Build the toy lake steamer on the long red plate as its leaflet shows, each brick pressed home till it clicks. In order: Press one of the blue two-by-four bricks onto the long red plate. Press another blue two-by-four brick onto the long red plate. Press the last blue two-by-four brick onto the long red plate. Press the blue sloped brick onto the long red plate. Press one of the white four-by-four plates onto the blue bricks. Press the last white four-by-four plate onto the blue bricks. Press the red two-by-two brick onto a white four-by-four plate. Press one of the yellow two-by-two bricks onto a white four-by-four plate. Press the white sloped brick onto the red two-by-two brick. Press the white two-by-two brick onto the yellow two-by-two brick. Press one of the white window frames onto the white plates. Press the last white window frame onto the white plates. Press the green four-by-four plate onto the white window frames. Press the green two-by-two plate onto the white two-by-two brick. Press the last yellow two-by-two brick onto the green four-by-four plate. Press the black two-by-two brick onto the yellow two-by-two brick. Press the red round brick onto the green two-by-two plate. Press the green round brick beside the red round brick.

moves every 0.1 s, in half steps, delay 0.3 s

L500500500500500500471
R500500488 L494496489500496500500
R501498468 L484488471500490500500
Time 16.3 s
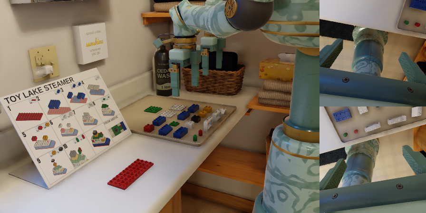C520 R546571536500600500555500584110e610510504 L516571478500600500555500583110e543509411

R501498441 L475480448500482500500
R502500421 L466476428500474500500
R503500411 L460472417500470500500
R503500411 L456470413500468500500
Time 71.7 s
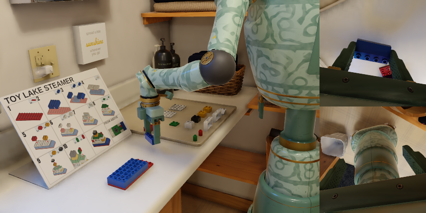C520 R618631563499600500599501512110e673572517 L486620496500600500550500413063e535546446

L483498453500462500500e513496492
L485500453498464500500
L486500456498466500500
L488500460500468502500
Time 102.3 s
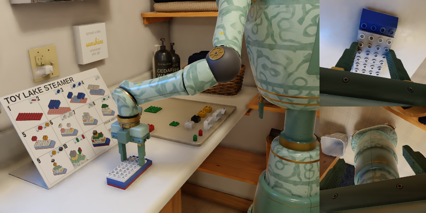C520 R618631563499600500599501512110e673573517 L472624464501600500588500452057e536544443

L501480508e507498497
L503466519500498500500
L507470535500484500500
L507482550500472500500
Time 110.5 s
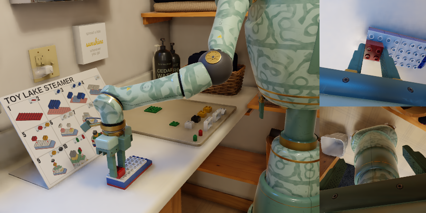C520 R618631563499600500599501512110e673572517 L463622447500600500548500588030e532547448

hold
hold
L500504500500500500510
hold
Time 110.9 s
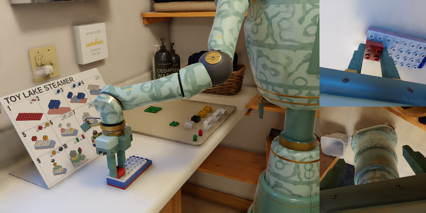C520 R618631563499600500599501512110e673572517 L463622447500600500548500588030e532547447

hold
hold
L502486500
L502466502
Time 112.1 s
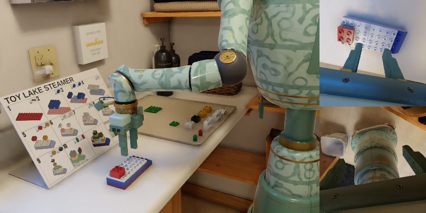C520 R618631563499600500599500512110e673572517 L474611465499600499548501588040e543547444

L557504593
L557502591500502498500e517526525
L557502591e516528531
L555502591e511528534
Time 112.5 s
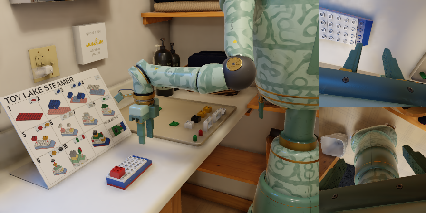C520 R618631563499600500599501512110e673573517 L485612482499600499548501588040e547550446

L556502589e509528536
L556504589e510532542
L555504591e511532548
L555502591e510532552
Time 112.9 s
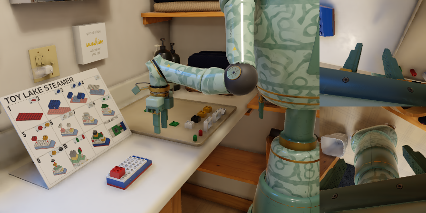C520 R618631563499600500599501512110e673572517 L497613502500600499549501587040e551556453

L555502591e514532557
L556502589e515532563
L556502589e518528567
L556502589
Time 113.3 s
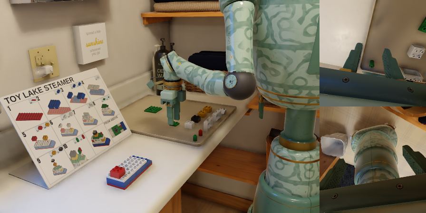C520 R618631563499600500599500512110e673572517 L511614524500600499549501587040e554565466

L555502591
L553502591502502498500
L556502589
L556502589e506510566
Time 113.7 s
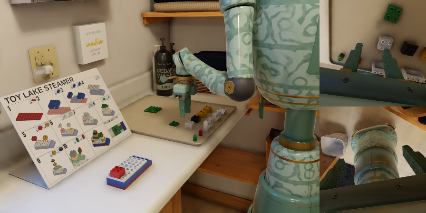C520 R618631563499600500599501512110e673572517 L523614543500600499549501587040e558570482

L554502585e493506560
L547504578e494504556
L539508562e497502546
L528512543
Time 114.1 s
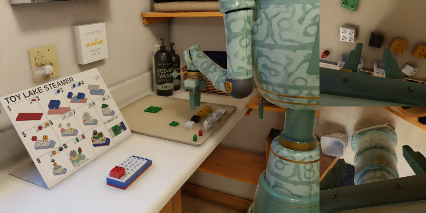C520 R618631563499600500599501512110e673573517 L535615562500600500549500587040e560572496

L515512524
L505506509
hold
hold
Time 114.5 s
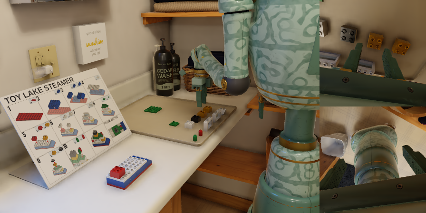C520 R618631563499600500599501512110e673573517 L541617572500600500549500587040e560573504

L500520498500500500508
L500542500
L500546500
L500538500
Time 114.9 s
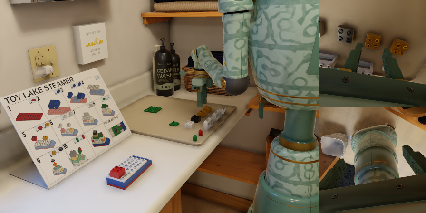C520 R618631563499600500599501512110e673573517 L541619573500600500549500587048e559573503

L500526498
L500516498
L500508500
hold
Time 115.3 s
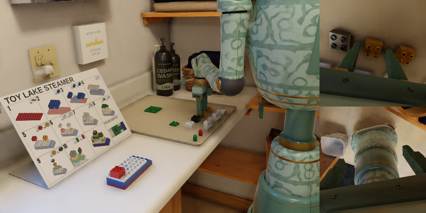C520 R618631563499600500599501512110e673573517 L541628573500600500549500587048e555573502

hold
hold
L500500498500502500460
L500500498500502500460
L500500500500500500460
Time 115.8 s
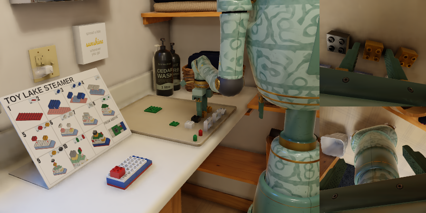C520 R618631563499600500599501512110e673573517 L541629573500600500549500587048e555573502

L500498500500500500490
L500486500500500500490
L500466498500500500490
L490454482e512498490
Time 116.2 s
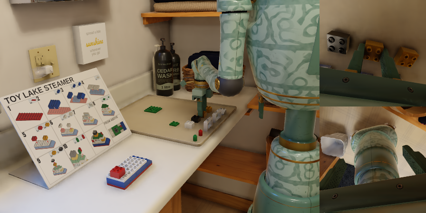C520 R618631563499600500599501512110e673573517 L541629573500600500550500587030e554573502

L472452455e507498469
L456462431e499498449
L446478415e492496434
L443490409498498500500e483490425
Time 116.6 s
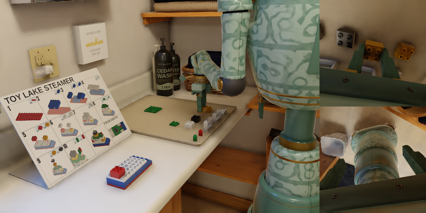C520 R618631563499600500599501512110e673573517 L540621570500600500550499587030e556573501

L443496407e477486422
L443498409
L441498408500500502500
L443498409
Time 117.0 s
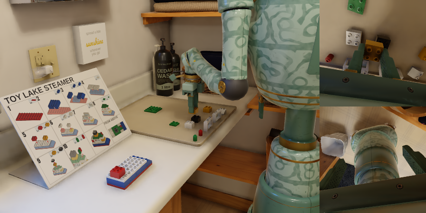C520 R618631563499600500599501512110e673572517 L528617552501600500549499587030e555571487

L443498409
L443498409
L443498409498498500500
L443498409
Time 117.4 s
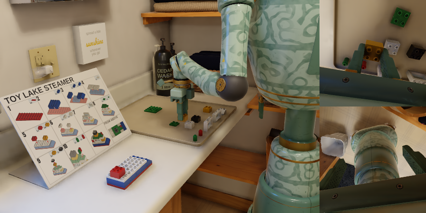C520 R618631563499600500599501512110e673573517 L514616530500600500549500587030e548564466

L443498409
L443498409
L444496411e500468462
L445496409
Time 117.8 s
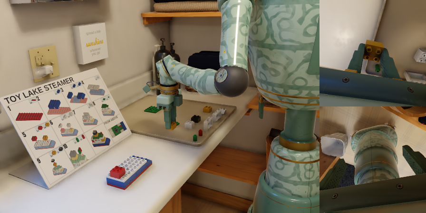C520 R618631563499600500599501512110e673573517 L503616513501600500549500587030e546558456

L443498409
L443498409
L443498409500498502500
L446500415e490484488
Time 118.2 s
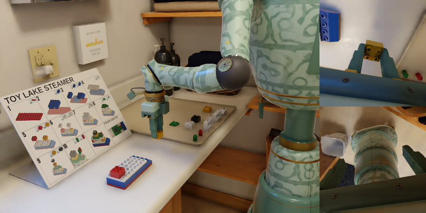C520 R618631563499600500599501512110e673573517 L489615491501600500549500587030e543549446

L454504427e489492494
L468510445e490496499
L480518469
L492516487
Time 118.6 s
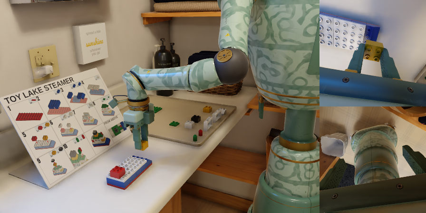C520 R618631563499600500599501512110e673573517 L477616472500600500548499588030e541544442

hold
L502502500
hold
hold
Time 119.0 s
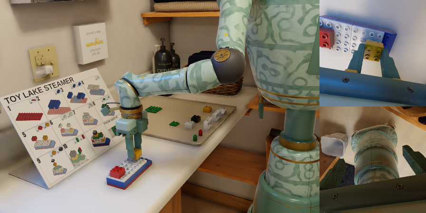C520 R617631563499600500599501512110e673573517 L474618468500600500548500588030e540545443

L500506500
L502512500
L500510502
L500506500
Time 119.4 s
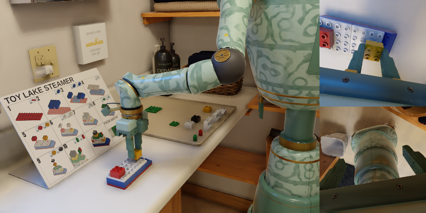C520 R618631563499600500599501512110e673573517 L474619468500600500548500588030e540545443

L500504500
L502504500
L500506500
L500512500
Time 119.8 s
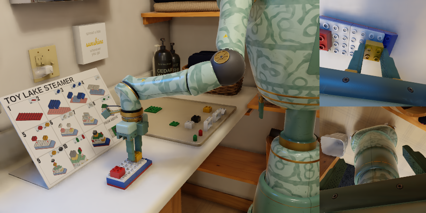C520 R618631563499600500599501512110e673573517 L474621468500600500548500588030e539546444

L500516500
L500518500
L500516500
hold
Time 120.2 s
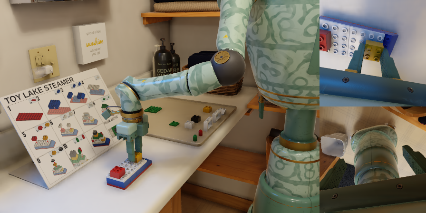C520 R618631563499600500599501512110e673573517 L474622468500600500548500588030e539546445

L500510500
L502504500
L502502500
hold
hold
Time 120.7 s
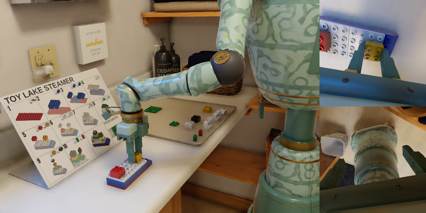C520 R618631563499600500599501512110e673573517 L474622468500600500548500588030e539546445

L500502500500500500510
hold
hold
hold
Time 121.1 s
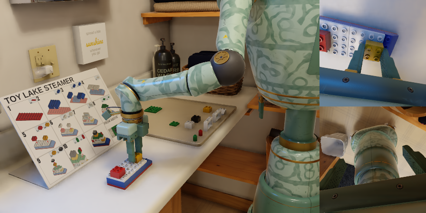C520 R618631563499600500599501512110e673573517 L474622468500600500548500588040e539546444

L502486500
L500464500
L508446511500508500500
L526436532500522500500e518490487
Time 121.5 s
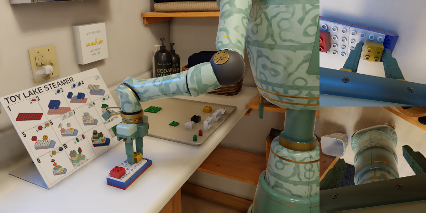C520 R618631563499600500599501512110e673573517 L474622468500600500548500588040e539546444

L546448555500532500500e530508500
L562472576500536500500e529514506
L568492585500538498500e521514509
L570504587500538498500e514516512
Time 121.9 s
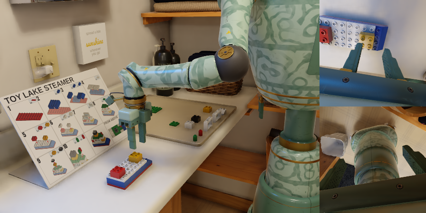C520 R617631563499600500599500512110e673573517 L480609474499600500560501580040e543544441

L570506587500538498500e510520516
L572506589500538498500
L572506589500538498500
L570506587500536498500
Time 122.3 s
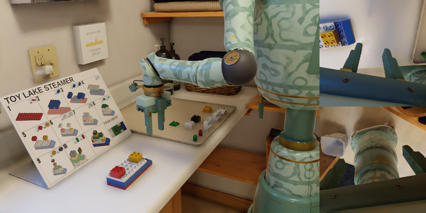C520 R618631563500600500599500512110e673572517 L492609490499600499578501563040e547546443

L570506587502536498500e497532534
L570504587502538500500e485528536
L570504587500538500500
L570506587500538498500
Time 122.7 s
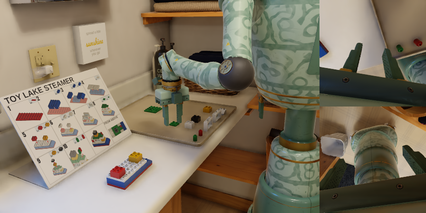C520 R618631563499600500599501512110e673573517 L510610512500600500593500536040e546553450

L568506587500538498500
L568506587500536498500
L570506587500536498500
L570504585502536500500e509536578
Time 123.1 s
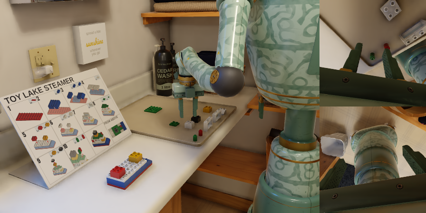C520 R618631563499600500599501512110e673573517 L525612531500600500600500508040e542560461

L570504585502538500500e516532583
L570504587500538498500
L570504587500538498500
L570506587500536500500
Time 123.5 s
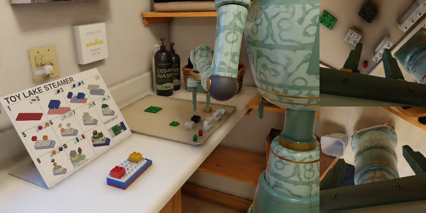C520 R618631563499600500599501512110e673573517 L540613549499600500598501480040e544568478

L569506583502536500500
L562506576502534498500
L550510560500524498500
L534514541500512498500
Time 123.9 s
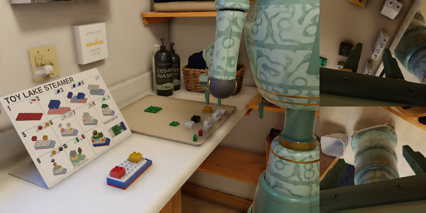C520 R618631563500600500599500512110e673573517 L554614566499600499590500457040e546572493

L519514523502504498500
L507506507
hold
hold
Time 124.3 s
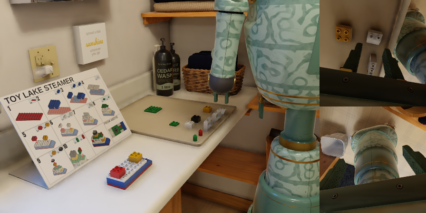C520 R618631563499600500599501512110e673573517 L564617578500600500582500443040e549572508

L500500500
L500512500500500500508
L502532500500502500500
L502542500
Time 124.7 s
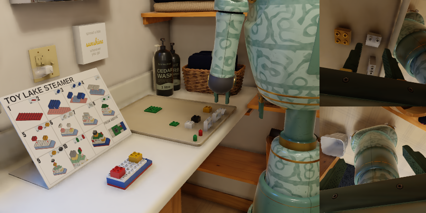C520 R618631563499600500599501512110e673573517 L564618578500600500582500443040e548572508

L502540502
L502532500
L500522500
L500512500
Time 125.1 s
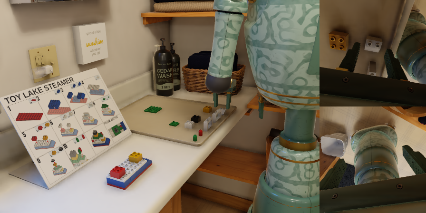C520 R618631563499600500599501512110e673573517 L564626578500600500582500442048e546572509

hold
L500500500
hold
hold
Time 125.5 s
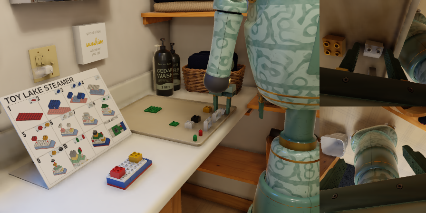C520 R618631563499600500599501512110e673573517 L564629578500600500582500442048e545571509

L500500498500500500460
L500500500500500500460
L500498500500500500460
hold
hold
L500500500500500500466
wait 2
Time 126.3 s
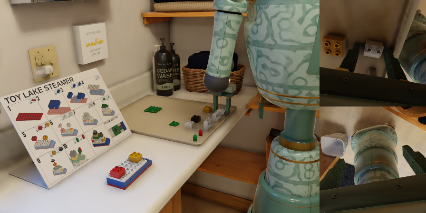C520 R618631563499600500599501512110e673573517 L564629578500600500582500442033e545571509

L500488500
L500466498
L497442491
L488424482
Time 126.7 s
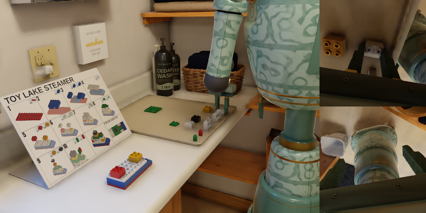C520 R618631563499600500599501512110e673573517 L564628578500600500582500442030e545571509

L471428461498498500500
L451450436
L439474420498498502500
L434490413
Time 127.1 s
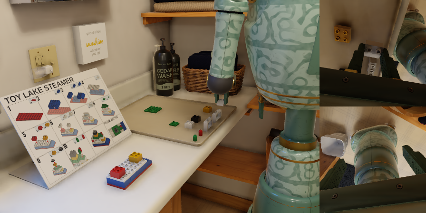C520 R618631563499600500599501512110e673573517 L561614574501600501582500443030e548572504

L432498411498498502500
L432502411500496500500
L434502413
L434500413
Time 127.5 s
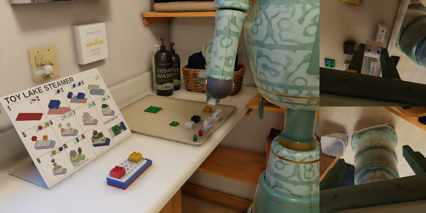C520 R618631563499600500599501512110e673573517 L547610556500600500583500444030e541570486

L436500414498498502500
L436500414e478444414
L434500413500498500500e488438415
L434500413500498500500e494436420
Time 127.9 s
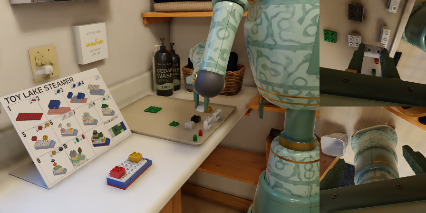C520 R617631563499600500599501512110e673573517 L533610538500600500584500446030e530559466

L434500413e500436429
L436500416500498502500e509438437
L436500416e518444444
L434500413500498502500e545468458
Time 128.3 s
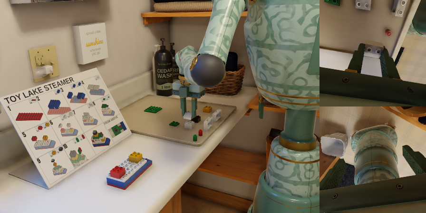C520 R618631563499600500599501512110e673573517 L520610521501600500584500447030e528549452

L434500413500496502500e569496474
L436500414e574516491
L436500414498498502500e564526505
L436502414498498500500e547530513
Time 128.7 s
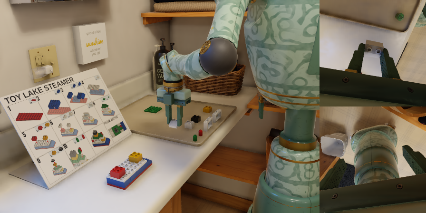C520 R617631563499600500599501512110e673573517 L504610501500600501586500448030e537538438

L436502414498498500500e528526516
L438502414e510518514
L438502414498498500500e489502504
L436502416498496502500e474492498
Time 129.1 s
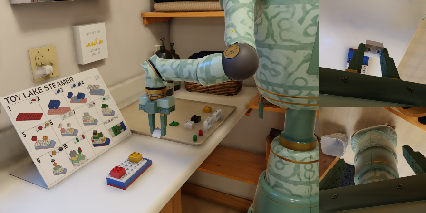C520 R618631563499600500599501512110e673573517 L491610484501600501586500449030e546542439

L436502416e466488497
L436502416500498500500e462490500
L439504420500498500500
L447506432
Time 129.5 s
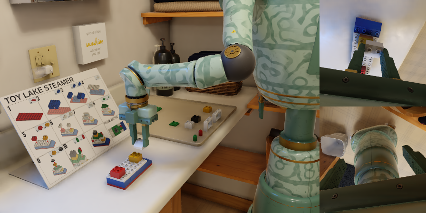C520 R618631563499600500599501512110e673572517 L475610463500600500587500451030e543542440

L463512450
L480520473
L491520491
L498510500
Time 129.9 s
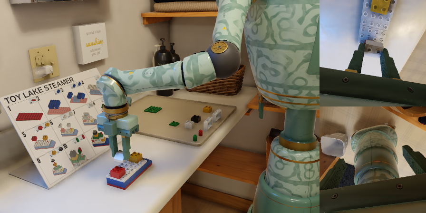C520 R617631563499600500599501512110e673572517 L464611448500600501588500452030e534540441

hold
hold
hold
L502508502
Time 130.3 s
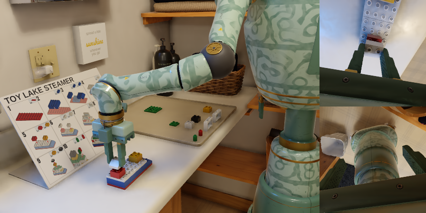C520 R618631563499600500599501512110e673572517 L463614447500600500588500452030e533541442

L501512504
L500510502
L500506500
L500504500
L502504500
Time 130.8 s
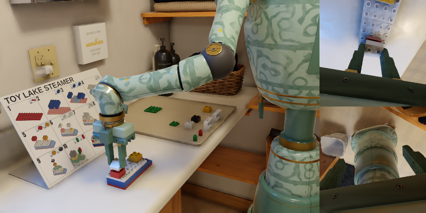C520 R618631563499600500599501512110e673572517 L463616447500600500588500452030e532542443

L502508500
L502512500
L502518500
L502520500
